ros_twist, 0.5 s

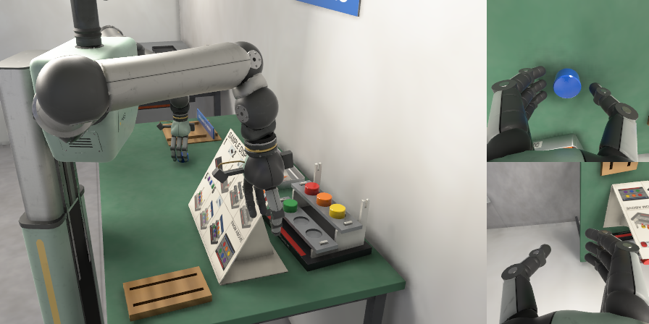R 499 -367 1132, 13 4 -99, -31 95 0, 55, tips 0 -37 145, 23 35 147, 0 36 147, -23 35 146. L 177 550 853, 0 0 -100, 8 100 0, 70, tips 0 45 145, 23 -42 147, 0 -43 147, -23 -43 146. Base. Camera 466 -1142 1617, -2 90 -43, 100 3 1

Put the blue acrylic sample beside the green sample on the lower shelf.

right_twist: {linear: {x: 0.000, y: 0.000, z: 0.001}, angular: {x: 0.00, y: 0.00, z: 0.00}}
right_gripper: {position: 0.056}
right_thumb: {thumb_x: 0.000, thumb_y: 0.000, thumb_z: 0.000}
right_index: {index_x: 0.000, index_y: 0.000, index_z: 0.000}
right_middle: {middle_x: 0.000, middle_y: 0.000, middle_z: 0.000}
right_ring: {ring_x: 0.000, ring_y: 0.000, ring_z: 0.000}
left_twist: {linear: {x: 0.000, y: 0.000, z: -0.003}, angular: {x: 0.00, y: 0.00, z: 0.00}}
left_gripper: {position: 0.055}
left_thumb: {thumb_x: 0.000, thumb_y: -0.018, thumb_z: 0.000}
left_index: {index_x: 0.000, index_y: 0.018, index_z: 0.000}
left_middle: {middle_x: 0.000, middle_y: 0.018, middle_z: 0.000}
left_ring: {ring_x: 0.000, ring_y: 0.017, ring_z: 0.000}
cmd_vel: {linear: {x: 0.000, y: 0.000}, angular: {z: 0.000}}
